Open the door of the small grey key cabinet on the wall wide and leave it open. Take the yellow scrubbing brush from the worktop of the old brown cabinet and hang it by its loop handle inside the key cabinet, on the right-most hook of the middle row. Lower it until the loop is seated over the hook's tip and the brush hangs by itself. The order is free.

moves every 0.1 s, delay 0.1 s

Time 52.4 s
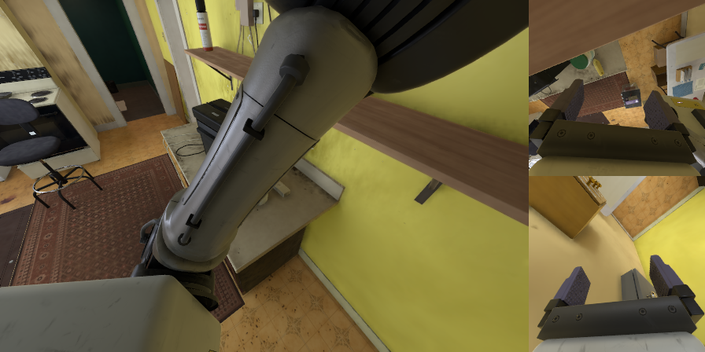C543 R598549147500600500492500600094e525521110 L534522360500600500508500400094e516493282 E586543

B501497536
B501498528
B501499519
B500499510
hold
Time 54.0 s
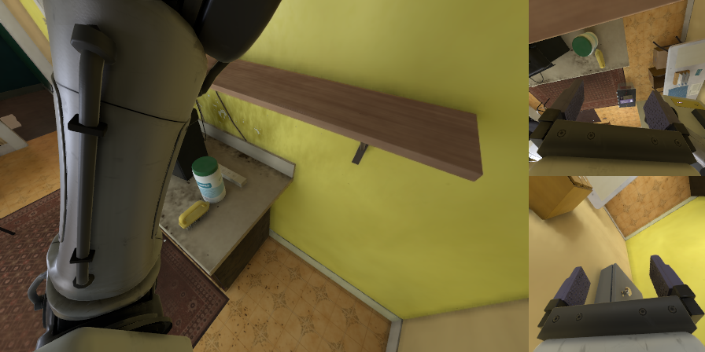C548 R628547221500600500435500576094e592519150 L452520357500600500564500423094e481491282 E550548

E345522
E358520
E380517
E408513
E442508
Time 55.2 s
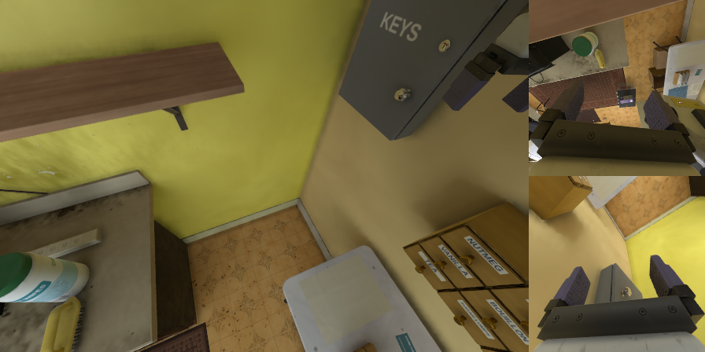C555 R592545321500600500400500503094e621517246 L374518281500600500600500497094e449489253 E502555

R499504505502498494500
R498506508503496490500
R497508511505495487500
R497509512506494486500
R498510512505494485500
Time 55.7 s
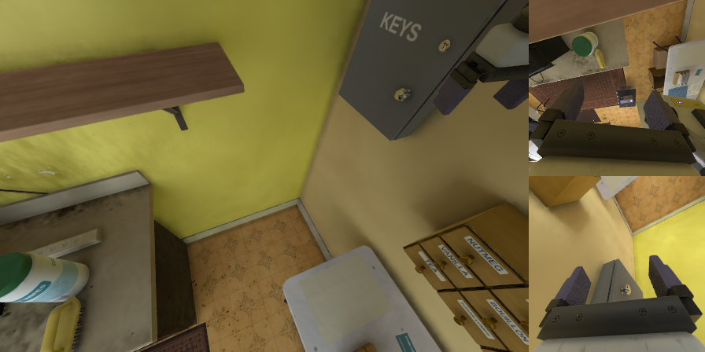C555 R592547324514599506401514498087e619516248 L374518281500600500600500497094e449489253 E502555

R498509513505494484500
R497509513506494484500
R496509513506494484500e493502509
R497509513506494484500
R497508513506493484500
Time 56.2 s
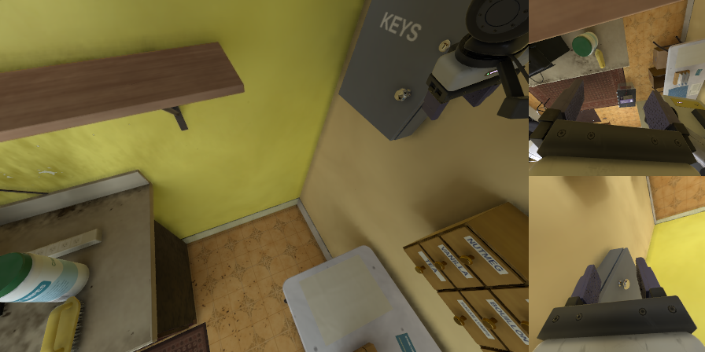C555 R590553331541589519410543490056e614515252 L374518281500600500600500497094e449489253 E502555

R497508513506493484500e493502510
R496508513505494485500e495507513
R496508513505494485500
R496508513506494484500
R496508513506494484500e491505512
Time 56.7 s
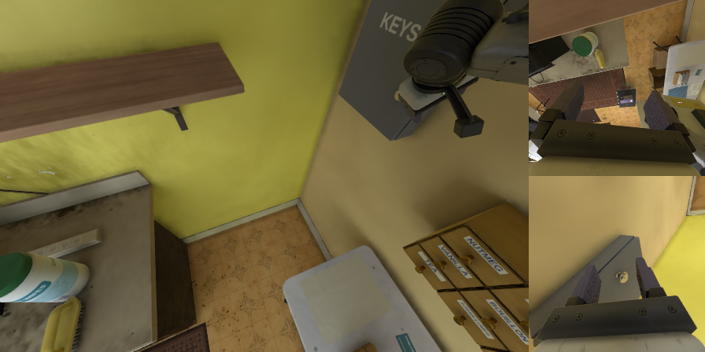C555 R588557338561571534428568486056e610516258 L374518281500600500600500497094e449489253 E502555

R496507513506494484500e494510513
R496507513506494485500
R495508513505494484500
R495508513505494484500e491508513
R495507513506494484500e495513513
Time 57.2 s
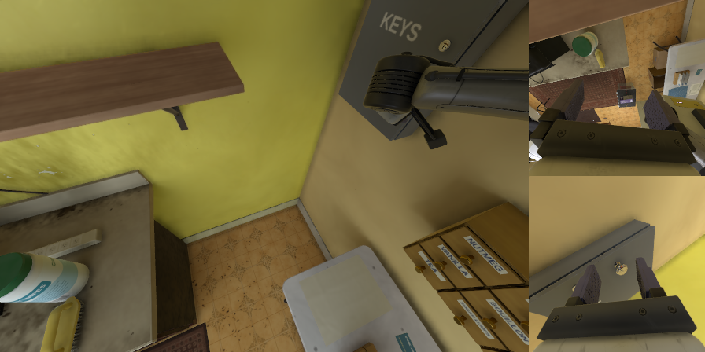C555 R586561345575546548454588488056e605519265 L374518281500600500600500497094e449489253 E502555

R495507513506494484500e494512513
R494508513505493484500e494512512
R494507513505493485500e494514512
R495507512505494485500e493512511
R495506511505495486500e494512511
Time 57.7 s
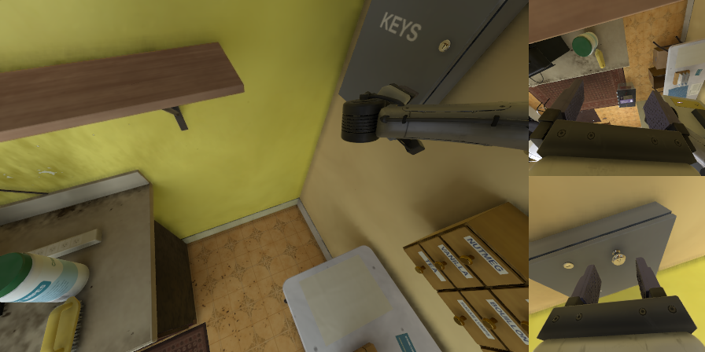C555 R583565352577517561483598494056e601526272 L374518281500600500600500497094e449489253 E502555

R496505508504496490500e498512508
R497504505503497493500e500510505
Re500504502
R500500501
hold
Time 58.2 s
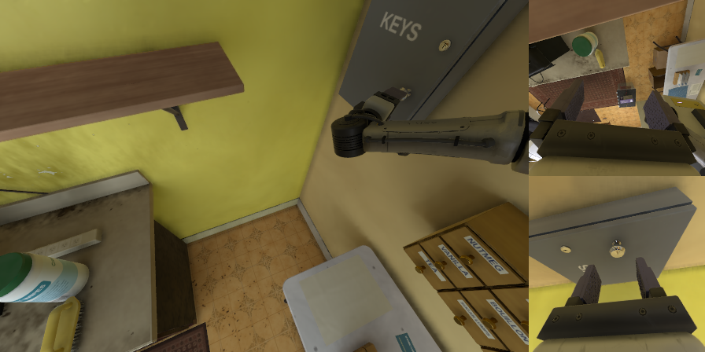C555 R581568356575500566500600500056e600531275 L374518281500600500600500497094e449489253 E502555

R500500500
R500500501500500500490
R504500505500501500500e505508501
R510501509500502500500e508514502
R517501515500503500500e506514503
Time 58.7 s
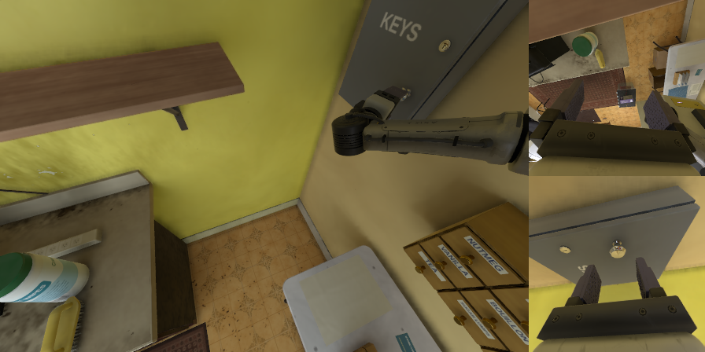C555 R582568358575500566500600500055e600533276 L374518281500600500600500497094e449489253 E502555

R521500519500504500500e504515504
R523501521500504500500e504518505
R521502520500504500500
R517501516500503500500
R511500510500502500500
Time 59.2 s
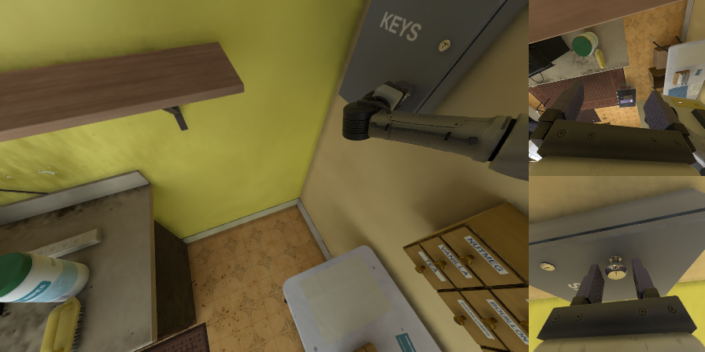C555 R593568368580500560500600500046e602541278 L374518281500600500600500497094e449489253 E502555

R506500505
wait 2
R500500500500500500460
R500500500500500500460
R500500500500500500460
hold
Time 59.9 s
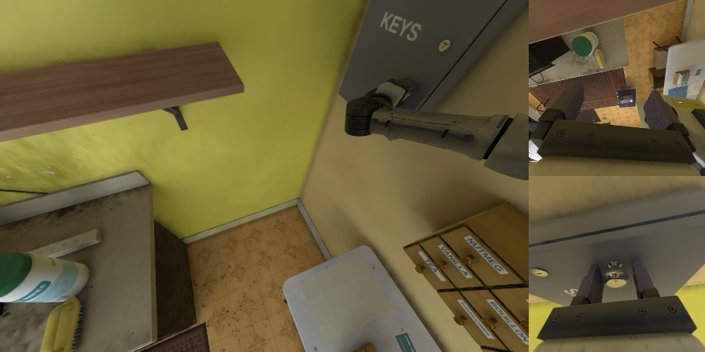C555 R595568370581500559500600500046e602542279 L374518281500600500600500497094e449489253 E502555

R500500500500500500460
R500501500500500500466
hold
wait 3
R495502499
R491502498499499500500
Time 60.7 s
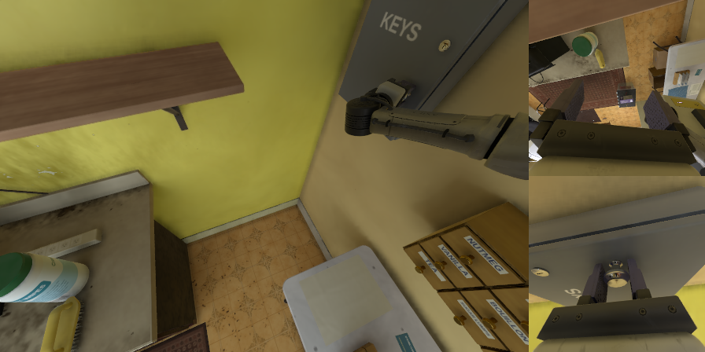C555 R595568370581500559500600500033e602542279 L374518281500600500600500497094e449489253 E502555

R487502497
R482503497499496500500
R472503496500495500500
R462503496499495500500
R453503498500494500500e478495509
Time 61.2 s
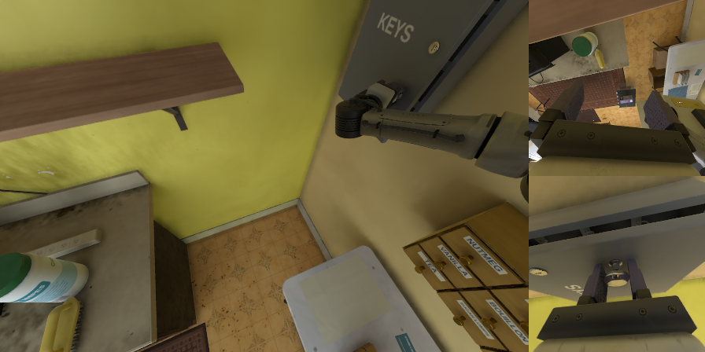C555 R586568368580500560500600500034e599542280 L374518281500600500600500497094e449489253 E502555

R451503502500493500500
R449503506500493500500
R450503510500493500500
R452503513500493500500
R457503515500494500500e467504510
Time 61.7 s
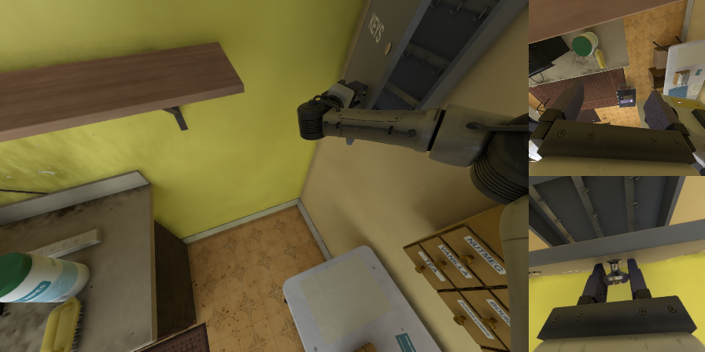C555 R561568370575500566500600500034e585542286 L374518281500600500600500497094e449489253 E502555

R466503513500494500500
R477503510500495500513
R488503505
R494503502
hold
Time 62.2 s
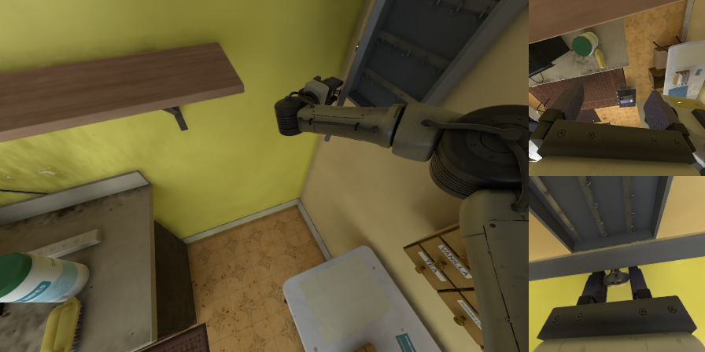C555 R549568375572500569500600500039e572544290 L374518281500600500600500497094e449489253 E502555

hold
hold
hold
hold
R496500492500497500500 L498509498500499500500
R490500482500494500500 L496519495500498500500
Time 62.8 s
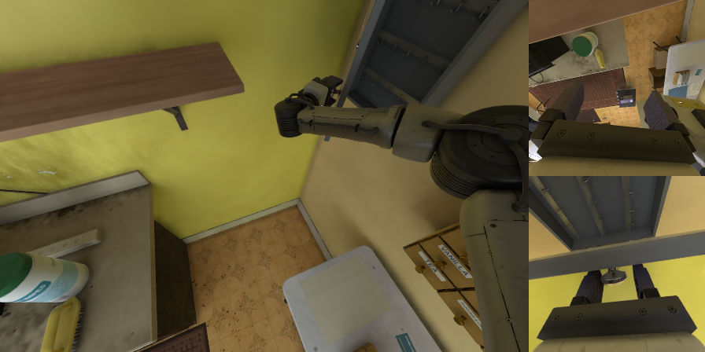C555 R548569375571500571500600500046e573544290 L374518281500600500600500497094e449489253 E502555

R483499470500491500500 L494531491500497500500
R480498462500488500500e517483490 L492539488500496500500e502503504
R487499458499485500500e525482487 L490546485500495500500e499503505
R499499459500483500500e535484483 L490548485501496500500e496504508
R520499468500483500500e550488476 L490549485501496500500e494506510
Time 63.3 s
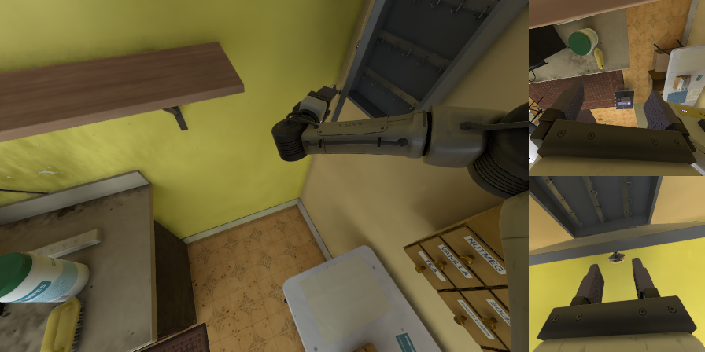C555 R541568358556500583500600499046e582537285 L370536276500600500600500503094e450491255 E502555

R538500480500483500500e560493469 L490549485500495500500e490506510
R543500502500483500500e558502469 L490549485500495500500e487506510
R537500521500483500500e551517474 L490548484500495501500e484506510
R526500534500485500500e533520485 L490548484500496501500e481507509
R514501538500487500500 L490548484500496500468e477507509
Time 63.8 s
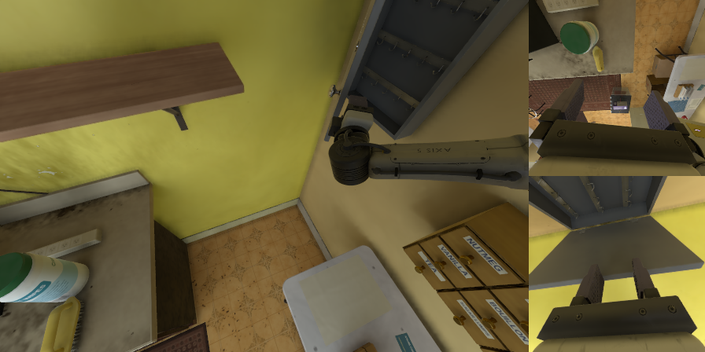C555 R557568354526500596500600500046e610537271 L365563267500600501599500512094e443494261 E502555

R494500531500490500500 L490547484500495500500e473508508
R478500520500493500500 L490548483500495500500e470508507
R468500515500494500500 L490548483500496500500
R465500515500494500500 L490547483501496500500
R463500521500492500500 L490547483501496501500
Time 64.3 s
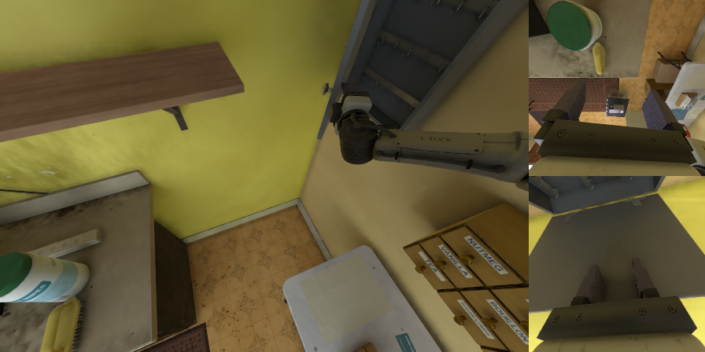C555 R552568368509500600500600500046e609540274 L359590258500600501598500520084e427499265 E502555

R460500527500491500500e470503519 L490547483500496501500e457512498
R460500532500491500500e466504520 L490548483500496500500e453513494
R462501534500491500500e465508519 L490547482500496500500e452516491
R466501535500492500500e466511517 L490547482500496500500
R470500536500493500500e465512516 L490547482501496500500
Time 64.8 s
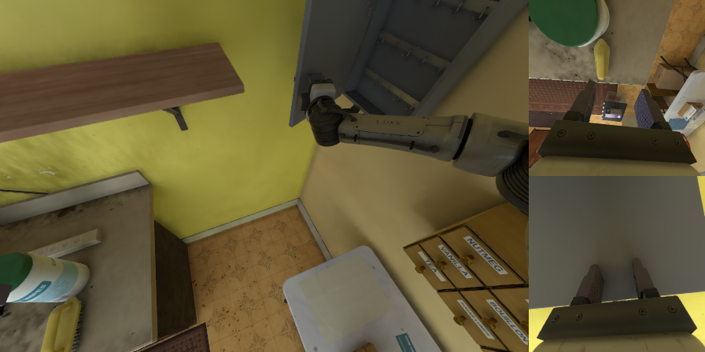C555 R532568383493500600500600500047e592543284 L354616248499600502596500527062e403506263 E502555

R476500535500494500500 L490547482501496500500
R480500532500495500500 L491547481500496500500
R485500528500496500500 L491545482500496501500
R488500525500497500500 L491541484501497501500
R491500522 L494531488500498500500
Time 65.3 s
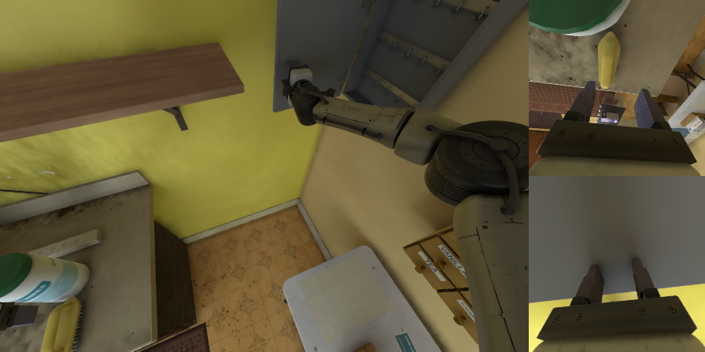C555 R519568401482500598500600500046e574551291 L349642238499600502594500535062e376520251 E502555

R492500517500499500500 L496520493500498500500
R496499510 L498509496
L499503498
L500500500
hold
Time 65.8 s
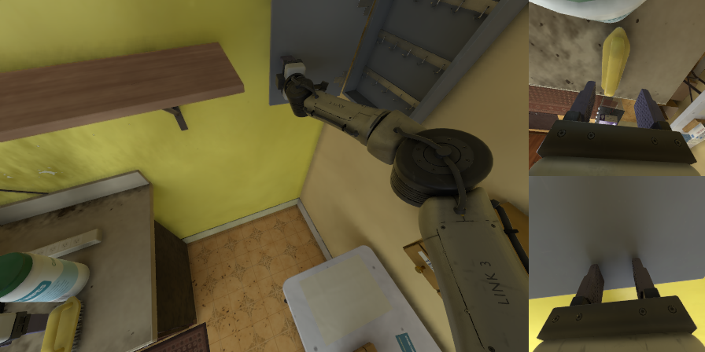C555 R515569408480501598500600500046e565556293 L347652234499600503593500537062e366527243 E502555

R499500499 L500501500500500500484
R497502495502498499500 L498507501
R493504489505497497500 L497515501
R489509481507495494500e516503498 L496526501500501500500
R484510474510494492500e517503498 L495532501
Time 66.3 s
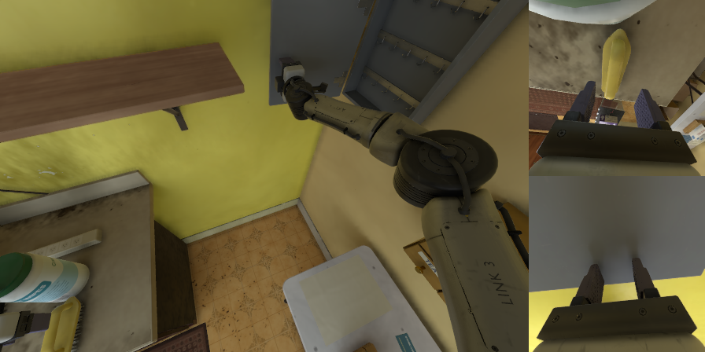C555 R514569406478498598503600503046e568557293 L346655235499600503593500537062e364530242 E502555

R482511471511493491500e516505498 L497532501
R482511471510493491500 L497528501
R487509478508494493500 L498522501
R491505486506496496500 L499516500
R496503494 L499509501
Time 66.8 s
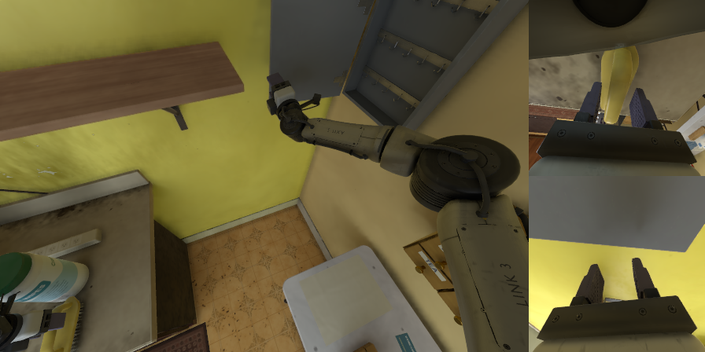C555 R505575391465484592517596523046e576559292 L344672235499600503593500536046e353545230 E502555

hold
hold
L500499500500500500460
L500500500500500500460
L500500500500500500460
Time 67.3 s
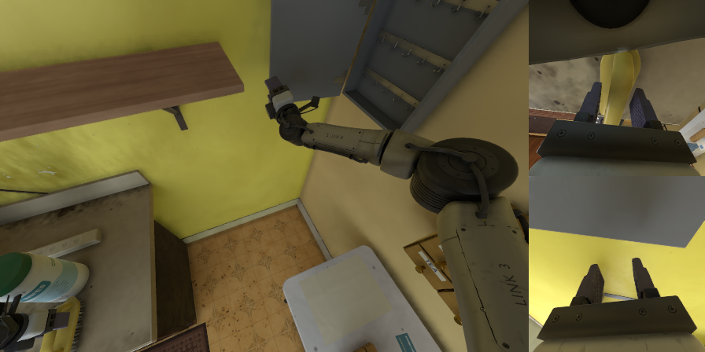C555 R504575390464483592517596524046e576559292 L344673235499600503593500536046e353546229 E502555

L500500500500500500460
hold
L500500500
hold
hold
hold
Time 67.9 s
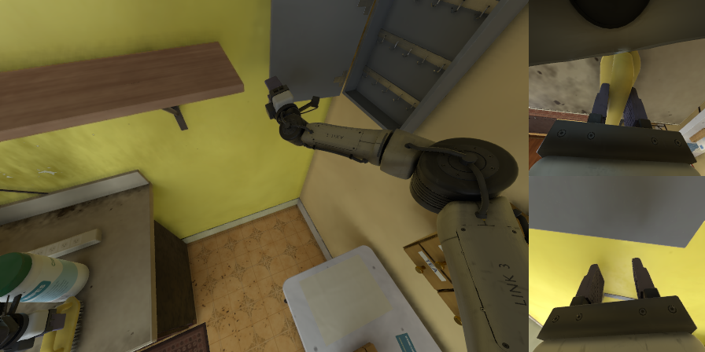C555 R504575390464483592517596524046e576559292 L344673235499600503593500536025e353546229 E502555

hold
R496502493503498498500 L500490500
R492505486505496496500 L501478500
R487509478508495493500e505502499 L505466504498501499500
R483512471511493491500e505502499 L513459508494502498500
R480513467512492490500e505504499 L526462517489503496500
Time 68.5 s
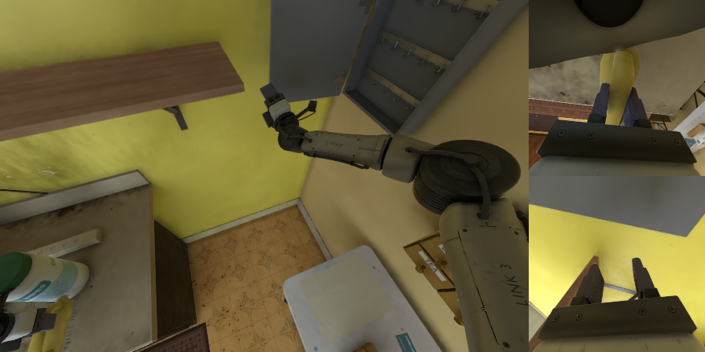C555 R500578382457478587523591534046e578560292 L346662236500600501593500536025e359538239 E502555

R480514465512492490500e503505500 L536471521486504494500
R480514465513491490500e501503500 L542481524484505493500
R479513465513491490500 L542485525483505493500
R479515465513491489500 L542488526482505493500
R480515465513491489500 L542488526482505494500
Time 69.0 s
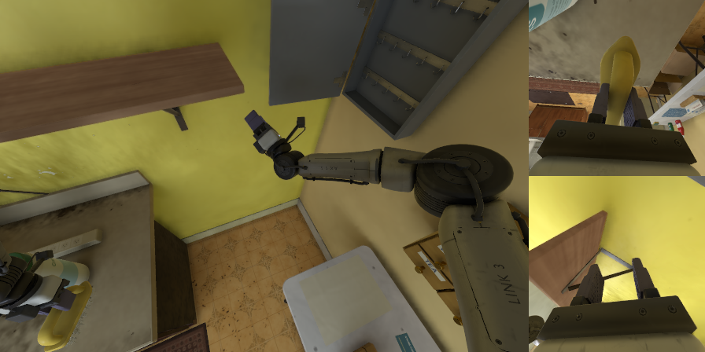C555 R489586363439468572531575559046e579562292 L366649249510596473596498528025e398537282 E502555

R480514465513491490500e495500501 L542487526483505494500
R479515464512491490500e497505501 L541487526483505494500
R479515464513492490500e501511500 L540486527483505493500
R480515464513492490500 L541486527483504493500e550511504
R479515464513491489500e495505501 L540486527483504494500e543509501
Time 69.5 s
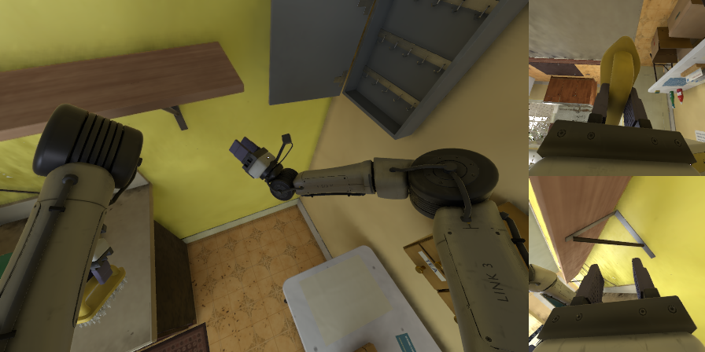C555 R478594344422466553533551580046e578565292 L389641263516580442598494520025e437547296 E502555

R479515464513491489500e497509501 L540485527483505493500
R480517464512491490500e496509501 L540486527483505493500
R480516464512491490500e490501502 L540486527484505493500
R480515465513491489500e490499502 L539486527485504493500
R480516464513491489500e494507501 L536486524485504494500e509503499
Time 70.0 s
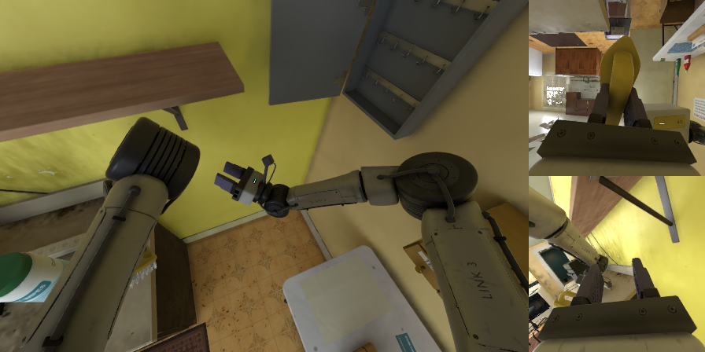C555 R467603324409473532526524594046e575568293 L411634278518556419598488513025e458553295 E502555

R480517463512492490500 L527490518488503495500e512507498
R481516465512492490500 L517493513493502497500e510509499
R481517464513491489500e485499502 L509497507497500498500
R480516465513491489500e491507501 L502498503499500499500
R480517464513491490500e489507501
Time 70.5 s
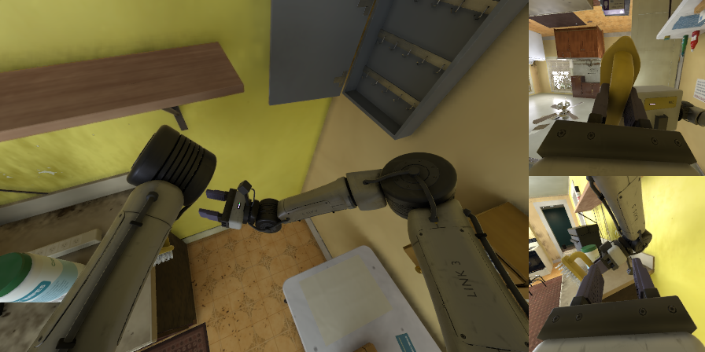C555 R457612304402487511512496599046e569570294 L422630286517541411598484512025e464556294 E502555

R481517464513491490500e481497502
R482517465512492489500e477493502
R482517464512492489500e476492502 L500500499
R482516466512492490500e474493501
R483515470511492491500e474492500 Le500500500
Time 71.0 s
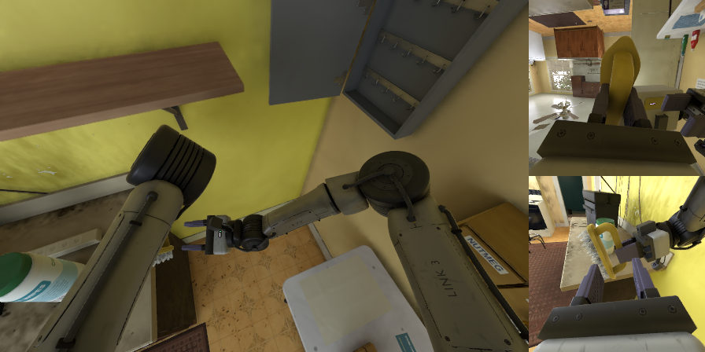C555 R446621284400506494493472596046e559569294 L421630285517541410598484512025e464556294 E502555

R488511477508494493500e478491499
R493508485506496495500e486495499
R496504492e492498499
hold
hold
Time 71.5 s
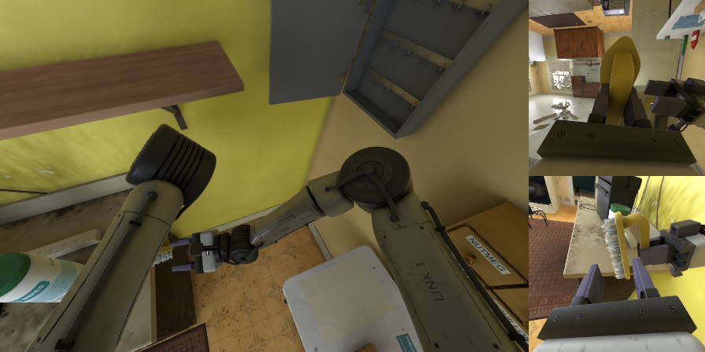C555 R442624275402516488482462591046e549565294 L421628285517541411598484512025e464554294 E502555

hold
hold
hold
R492501499
R484501498500501500500e490510500
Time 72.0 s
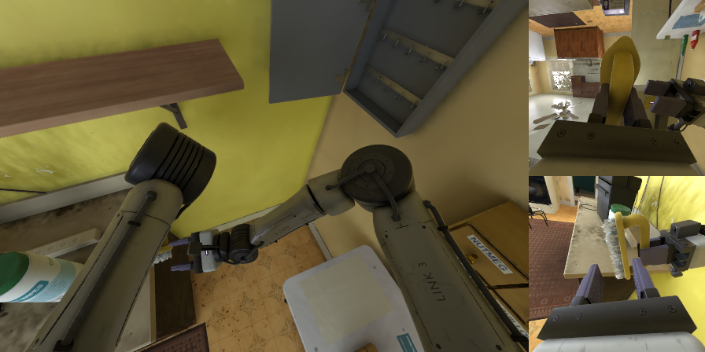C555 R441624275402516488482462591046e549564294 L421628285517541410598484512025e464554294 E502555

R477502497e488516499
R473503498501501500500e481517497
R473504496e483516497
R476502497e487517497
R481504498e490516497
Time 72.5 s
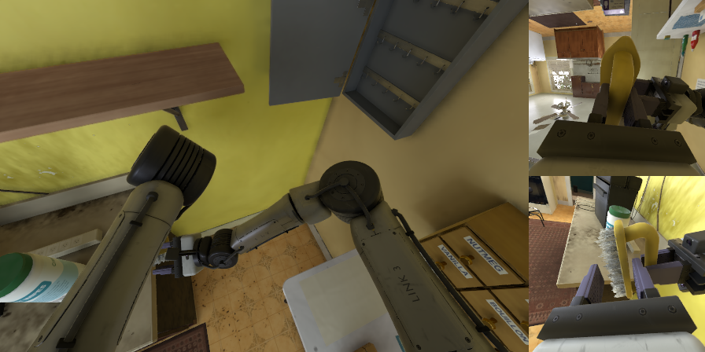C555 R428627273402516489483461591046e541573293 L421630285517541411598484511025e464555294 E502555

R484502499e492512497
R491501500e496509498
hold
hold
R500500500500500500494
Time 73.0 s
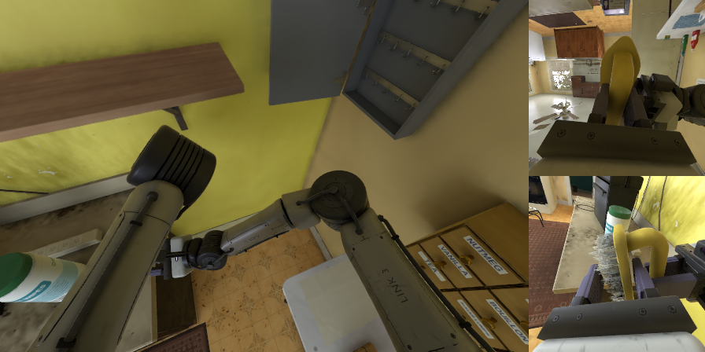C555 R422628272402516489484461591046e537580291 L421630285517541410598484512025e464556294 E502555

R500500500
hold
R500500500500501500494
R500500500
R500500500500500500494
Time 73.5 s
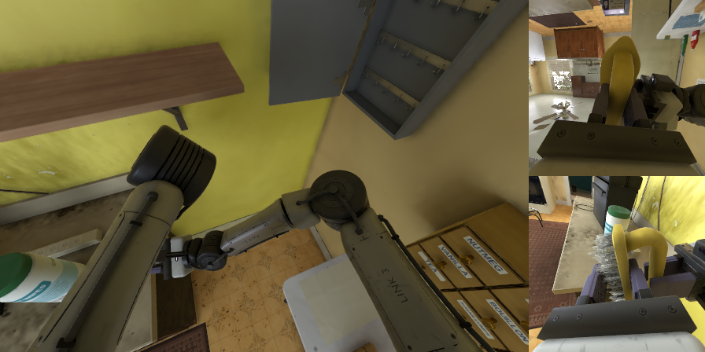C555 R422628272402516490484461591036e537580291 L421630285517541410598484511025e464556294 E502555

hold
R500500500500500500494
hold
hold
L500500500500500500517
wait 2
R500500500
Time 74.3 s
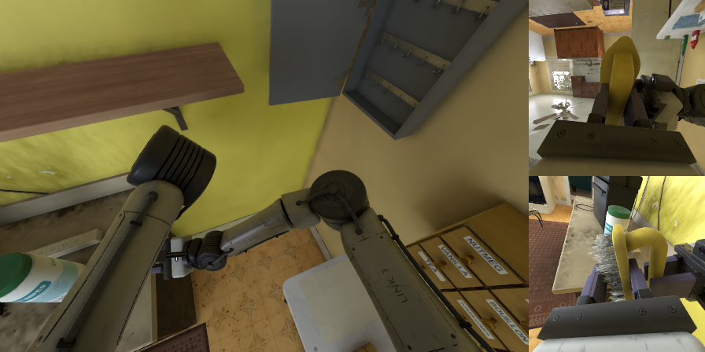C555 R422628272402516490484461591036e537580291 L421630285517541411598484512035e464556294 E502555

hold
hold
L499498505500500500540
L497494513500500500540
L492490522500500500540
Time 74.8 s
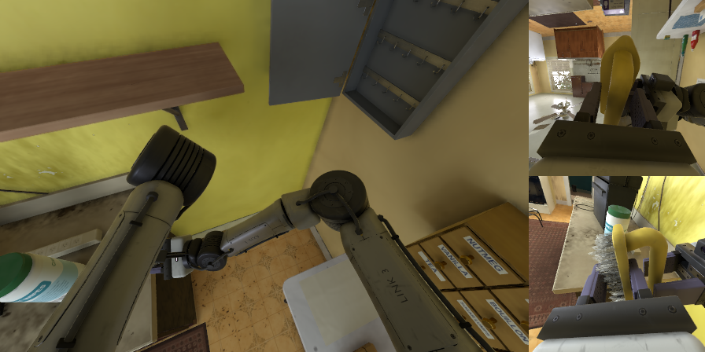C555 R423628272402516490484461591036e537580291 L421629287517541410598484511055e463556294 E502555

L487487530500500500534
R504498503500501501500 L484488529e478502505
R511494508499504501500 L484492521e479501504
R521490515499509502500 L489496511
R531485521499513503500 L495498505
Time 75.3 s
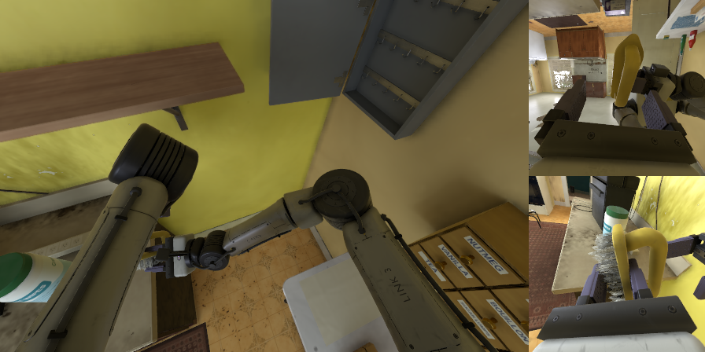C555 R425627274401515492487462592036e539578292 L415624299517541411598484511093e455556296 E502555

R538482526498516504500e530479505 L500500501
R541481528498518505500e533480504
R542480529498518505500e536483502 Le501501500
R543480529498518504500e536484500
R543480530498518504500e536487498
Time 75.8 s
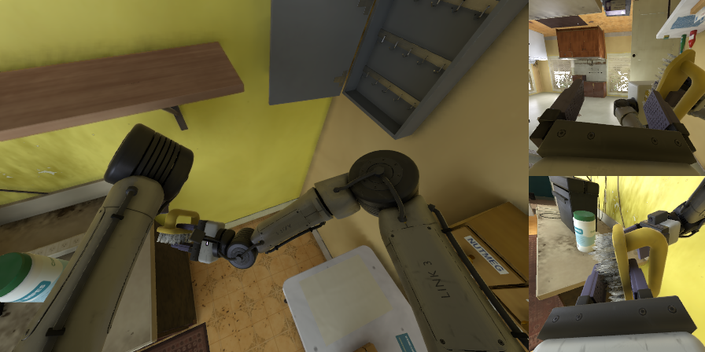C555 R445617288403508522518465592036e556568294 L413623301517541410598484511094e454557296 E502555

R543480529498518505500e538488497
R543480528498517505500e536490495
R543480529498518504500e535488494
R543482528497518504500e531491492
R543481528498518505500e531491491
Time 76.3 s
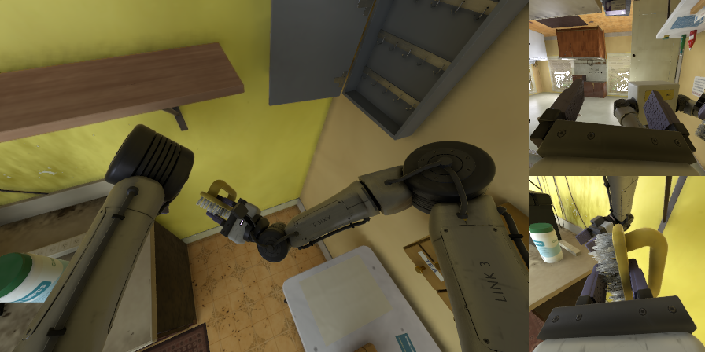C555 R469607304415503553550472582036e576561292 L413624301517541410598484511094e454557296 E502555

R543481529498518505500e530491490
R543480528498518504500e529490489
R544481528498518504500e528489488
R544481527498518504500e525489488
R543481527498518504500e523490488
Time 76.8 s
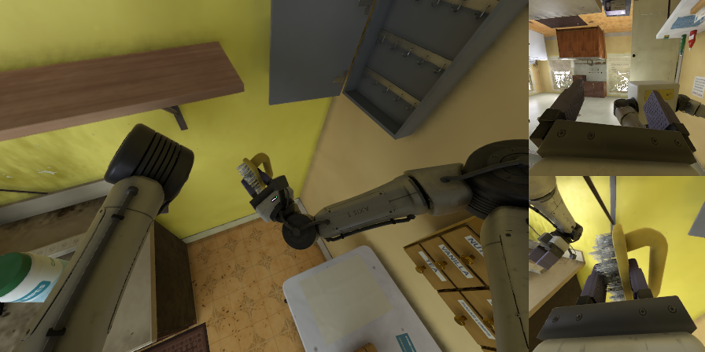C555 R493596319438500578577480561036e592555287 L413623301517541411598484511094e454557296 E502555

R543481527498518504500e520490488
R544482526498518504500e521491487
R544481526498518504500e519491487
R544482527498518504500e516491488
R544481526499518504500e514491489
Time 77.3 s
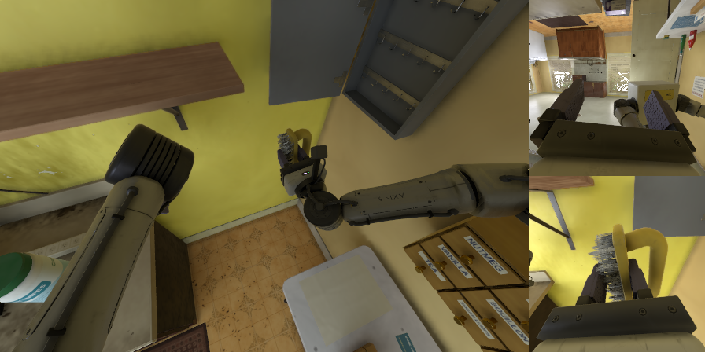C555 R517586334467500595594489533036e604550280 L413624301517541411598484511094e454557296 E502555

R545481525498518504500e512491489
R545481526498518504500e510492490
R545482526498518504500e509493491
R545481525498518505500e508493492
R546481525498519505500e506493493
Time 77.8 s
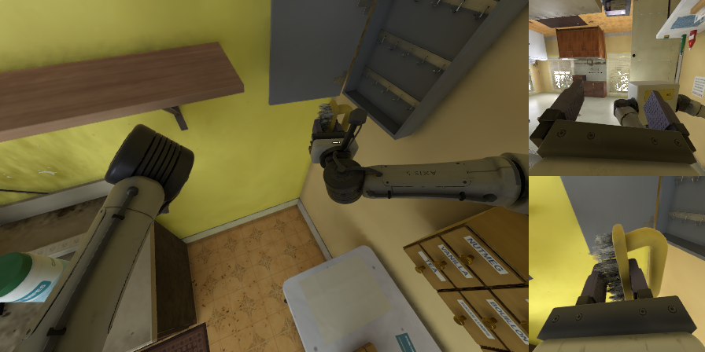C555 R541576349501503600600497499036e611545274 L413624300517541410598484511094e454557296 E502555

R545481525498518504500e503493495
R545481524498518504500e502494496
R546481524498518504500e500494498
R545482524498518504500
R542483522498517503500
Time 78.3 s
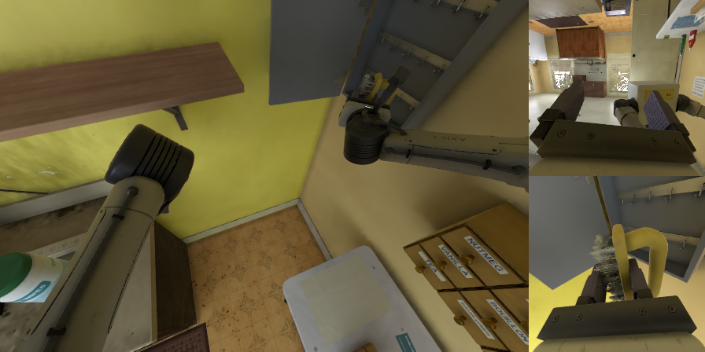C555 R567566363534509594594505465036e613542271 L413624301517541410598484511094e454557296 E502555

R535486518498514503500
R524490513499510502500
R513494508499506501500
hold
R501499500
